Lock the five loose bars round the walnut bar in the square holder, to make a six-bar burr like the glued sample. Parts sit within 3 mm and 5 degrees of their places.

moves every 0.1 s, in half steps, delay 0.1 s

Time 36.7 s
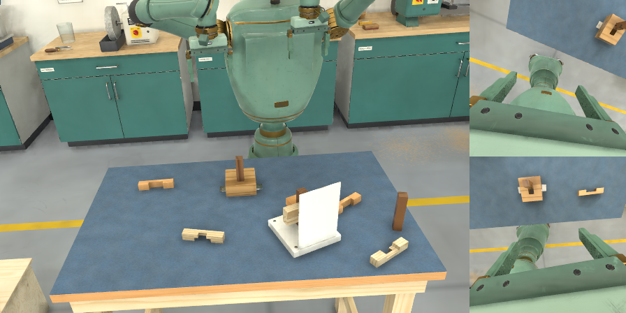C531 R473610551499600500402500482110e417564596 L553605584500600500402500482110e621548609

hold
B501500498
B503500492
R500500500 L500500500 B507500483
B511499474
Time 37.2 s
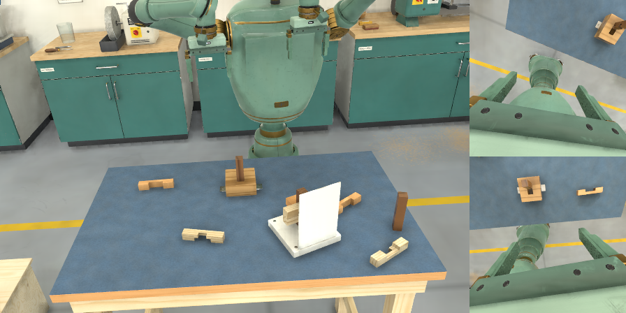C531 R472610551499600500401499484110e417564597 L552605583499600500401500483110e621548608

B514499465
B517498457
B520498450
B523498445
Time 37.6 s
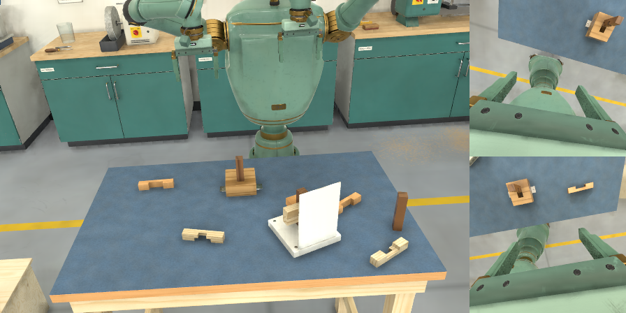C531 R460610552499600500400499494110e411564602 L544605574499600501400500494110e615548594

B525498439
B526497435
B528497432
B529497430
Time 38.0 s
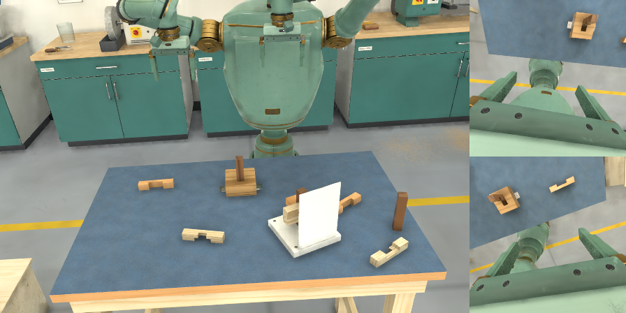C531 R441610555500600501401500512110e402564614 L528606562500600501401500512110e602548570

B529497429
B529497429
B528497431
B527497434
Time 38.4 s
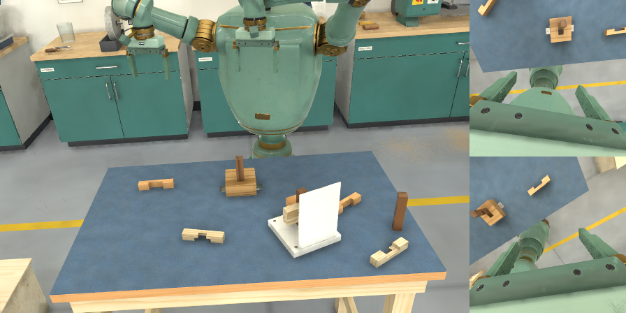C531 R421610563500600501405500532110e394564628 L507605553500600501405500532110e581548545

B525497437
B523497442
B521498448
B519499455
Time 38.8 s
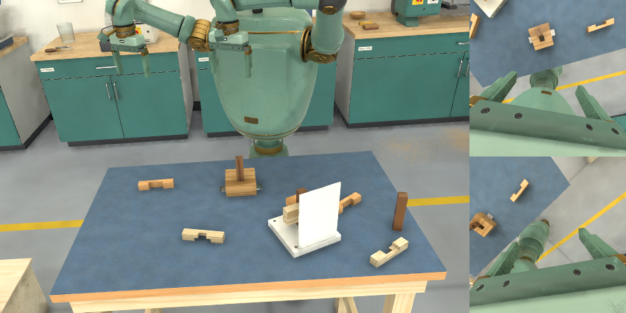C531 R404610574500600501413500548110e390564643 L487605548500600501412500548110e558548527

B515499462
B512499471
B509499479
B505500488
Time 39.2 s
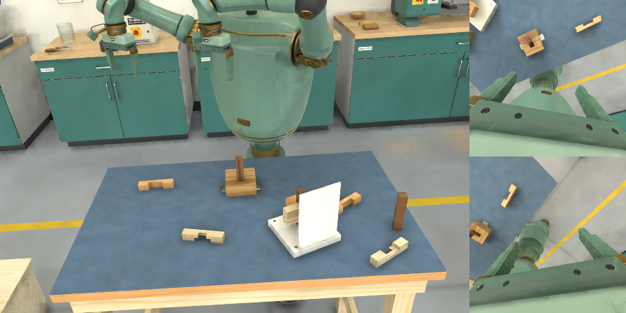C531 R396610581500600501418500557110e389564652 L476605547500600501418500557110e543548518

hold
hold
hold
hold
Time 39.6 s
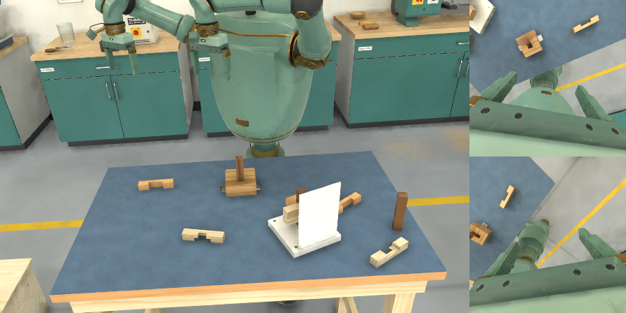C531 R396610582500600501419500558110e389564654 L475605547500600501418500558110e540548516

hold
hold
hold
L523508490500500500460
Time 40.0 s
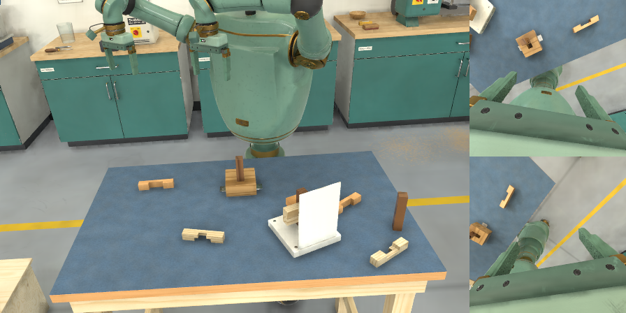C531 R395610582500600501419500558110e389564654 L475605547500600501418500558110e540548516

L548520475500502500460
L579532459500504500460
L598540449500506500470
L610544443500506500500
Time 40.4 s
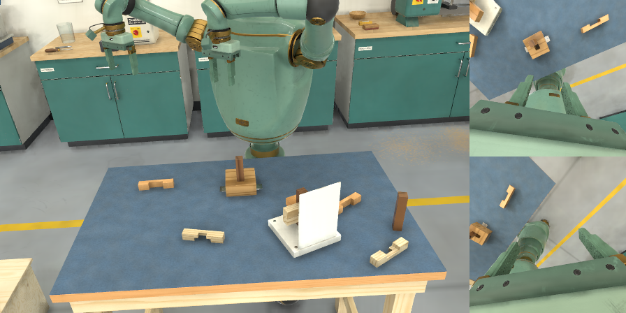C531 R395610582500600501419500558110e389564654 L486610541500600501420499559041e549551512

L612546444500508498500
L612546442500508498500
L611546437500508498500
L609548433498508498500
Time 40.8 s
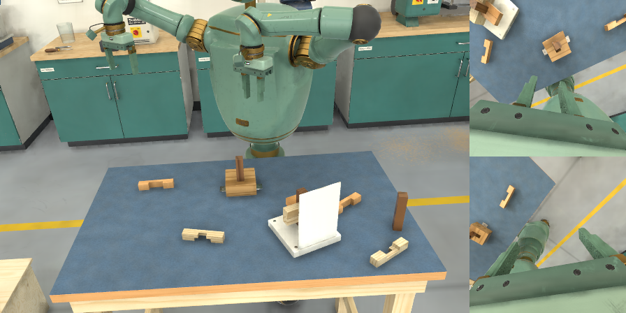C531 R395610582500600501419500558110e389564654 L509620529499600501423499564040e575563506

L607548429498510498500
L601548425498510498500
L598548421498510498500
L594550416500508496500
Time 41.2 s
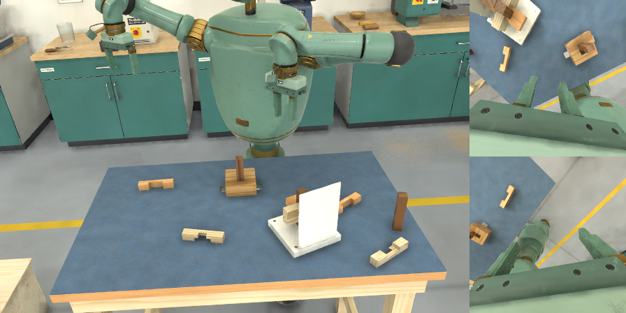C531 R395610582500600501419500558110e389564654 L530630514499600501427498569040e600581511

L592550412500510496500
L587550408498510498500
L583550403498510498500
L579548399498510498500
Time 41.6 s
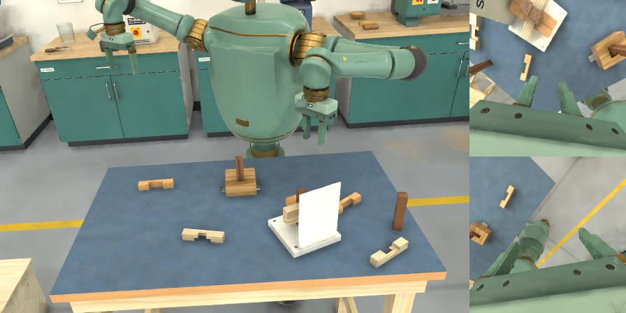C531 R395610582500600501419500558110e389564654 L548641496499600501432498573040e614595521

L573548395498510498500
L568548390496510498500
L564548388496508498500
L560550388498508498500
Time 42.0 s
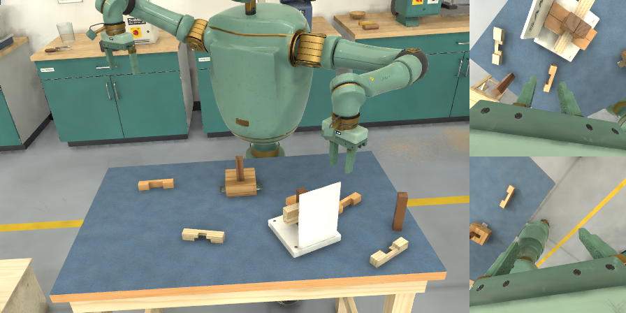C531 R395610582500600501419500558110e389564654 L562651474500600501438499578040e616597523

L558552388498508500500
L554560391496508500500e455488455
L551570397496508500500
L545580407496508498500
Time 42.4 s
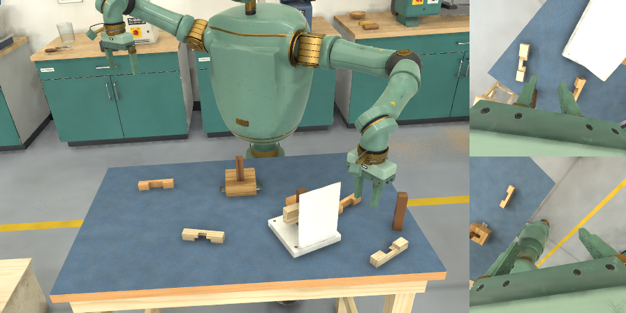C531 R396610582500600501419500558110e389564654 L573663452499600502442498581040e609596515

L537592424496506498500
L524586450496504500500
L512572473
L505540490496502500500
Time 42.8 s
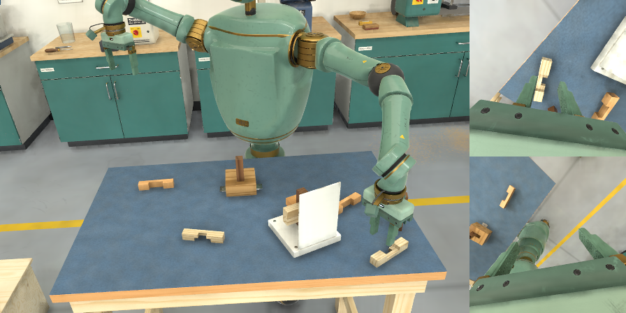C531 R395610582500600501419500558110e389564654 L580681439500600502445498583040e594600505

L500514496
hold
hold
hold
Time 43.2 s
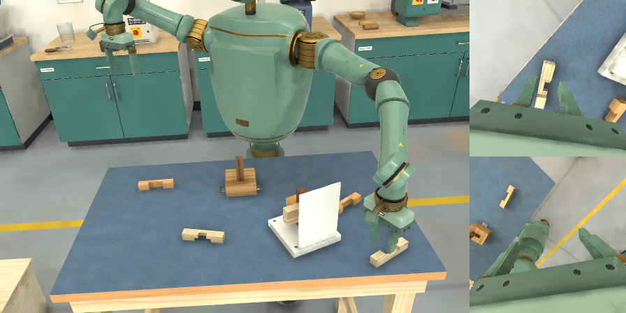C531 R395610582500600501419500558110e389564654 L580685438500600501445500584040e591603504

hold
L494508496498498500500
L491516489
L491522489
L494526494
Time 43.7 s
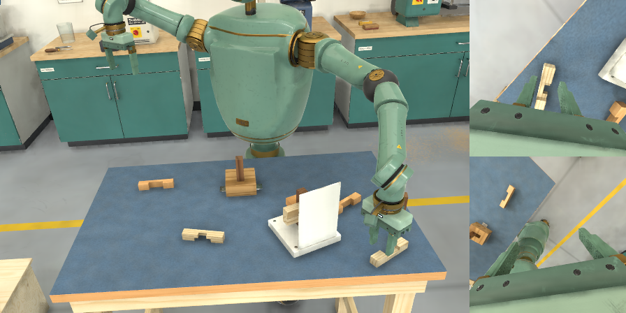C531 R396610582500600501419500558110e389564654 L579686437500600500445500583040e590604503

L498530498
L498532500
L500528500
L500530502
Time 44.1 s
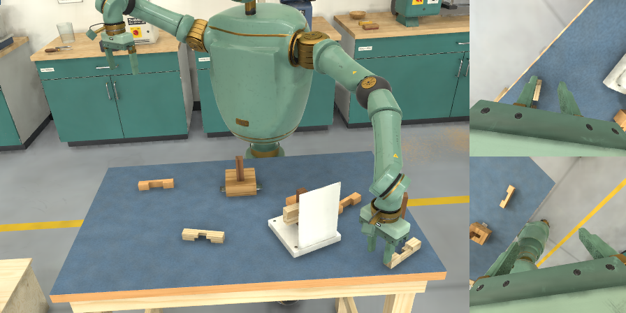C531 R395610583500600500419500558110e389564654 L578691436500600499444501583039e586608502

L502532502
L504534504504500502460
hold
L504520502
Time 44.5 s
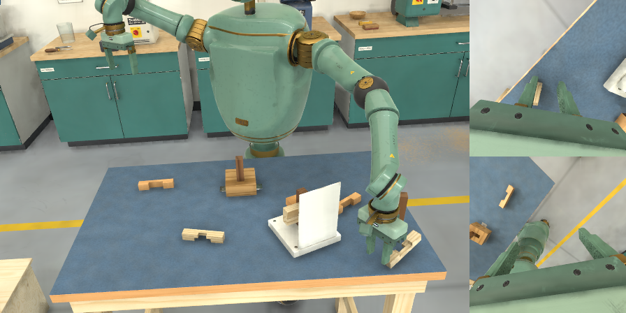C531 R395610583500600500419500558110e389564654 L578693436501600498445502583019e585609502

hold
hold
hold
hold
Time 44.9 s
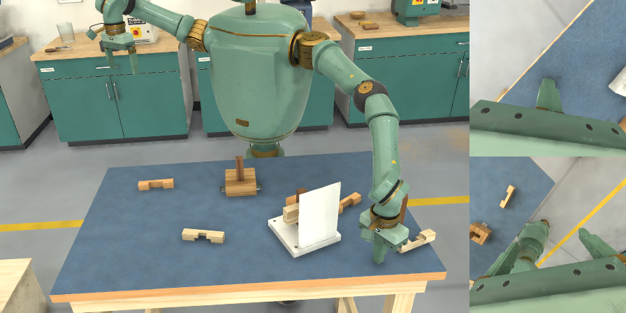C531 R395610582500600501419500558110e389564654 L578696436500600499444501583000e584611502

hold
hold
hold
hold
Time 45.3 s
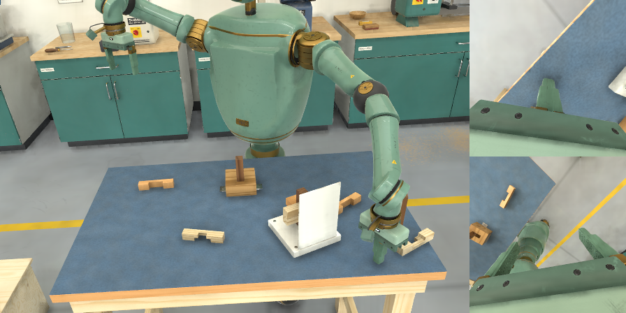C531 R395610582500600501419500558110e389564654 L578696436500600499444500583000e584611502

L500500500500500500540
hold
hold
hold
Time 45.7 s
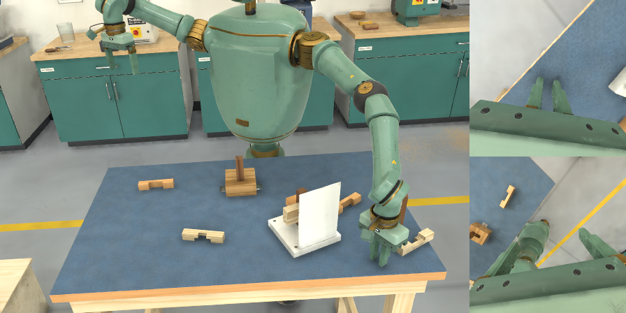C531 R395610582500600501419500558110e389564654 L578696436500600499444500583033e584611502

L500486502
L500460502
L490440503500508500500e524456504
L471436510500524500500
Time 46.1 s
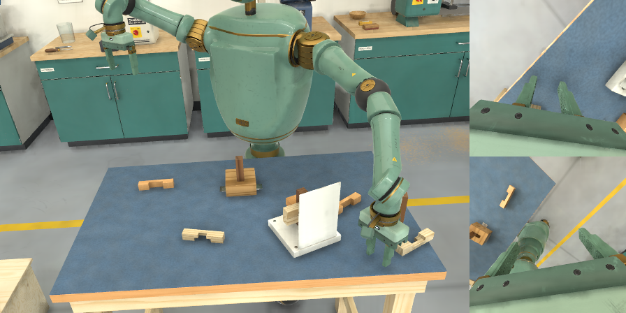C531 R395610582500600501419500558110e389564654 L578692436500600499444500583040e586608502

L451446515502530500500
L441462518502524500500
L449480515500514500500
L474492506
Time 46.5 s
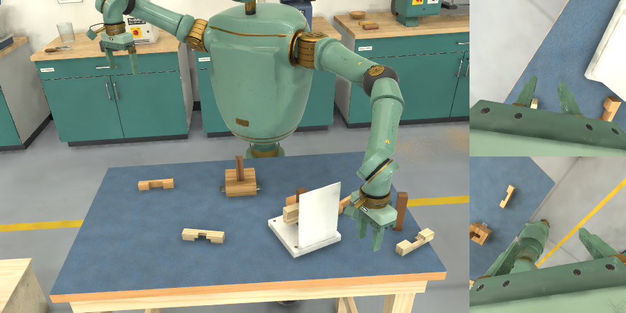C531 R395610582500600501419500558110e389564654 L569681439500600500459500591040e590601503

hold
hold
hold
L500498502 B500502505
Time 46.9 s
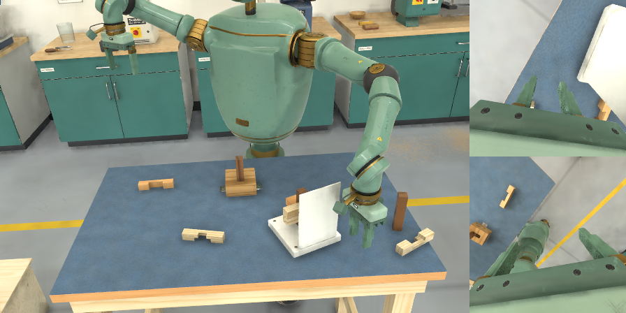C531 R395610582500600501419500558110e389564654 L566680439500600499461501592040e590600503

B498508519
B495515535
B494519544
B495517541
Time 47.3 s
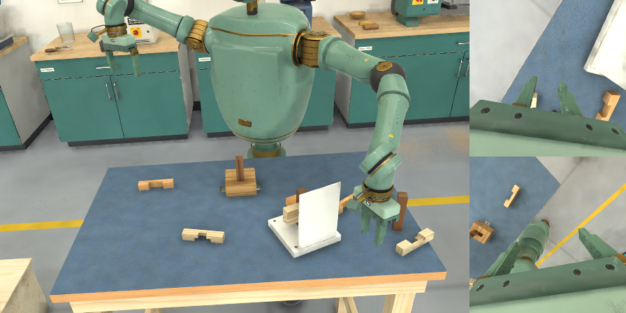C531 R400610575500600500416500554110e390564646 L578680441500600499457501590040e599600506

B497511527
hold
hold
hold
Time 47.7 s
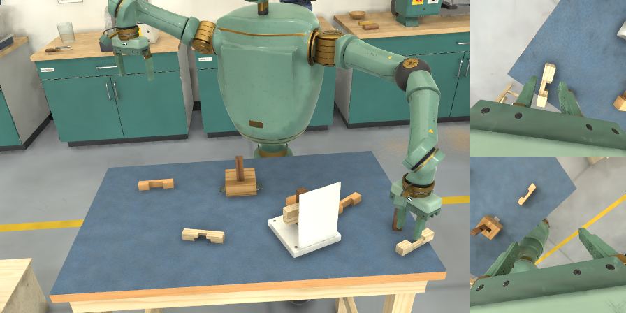C531 R410610564500600501412499547110e394564634 L598680445499600499449500586040e613600512

hold
hold
hold
hold
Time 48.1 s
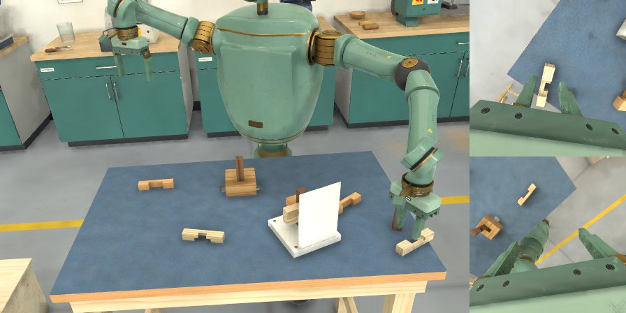C531 R410610564500600501412499547110e394564634 L598680445500600499449500586040e613600512

hold
hold
L502516502
L502534502502500500500
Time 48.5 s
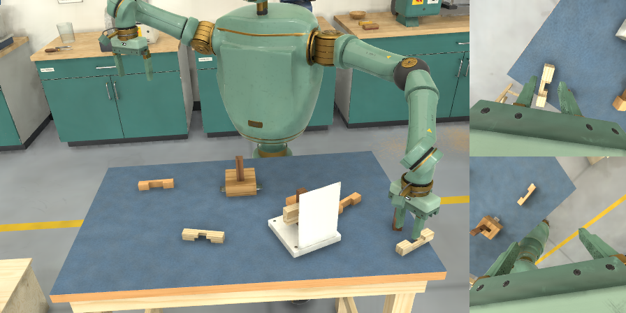C531 R410610564500600501412500547110e394564634 L598680445500600499449501586040e613600512

L500560500
L500572500
L500560502
L502532502
